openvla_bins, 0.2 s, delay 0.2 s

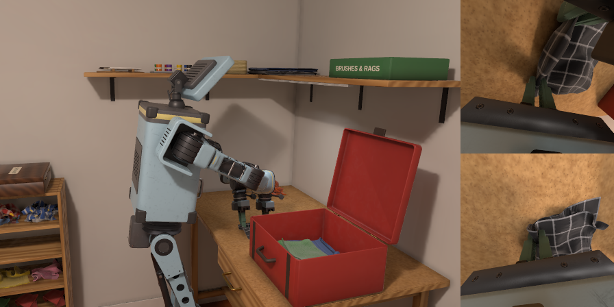R 176 352 1983, 3 100 7, 37 5 -93, 9. L 63 352 1959, 10 99 -8, 38 -11 -92, 9. Base. Camera 767, 2 -98 -21

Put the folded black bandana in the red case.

128 128 128 128 128 128 9 128 128 128 128 128 128 12 128 128 128
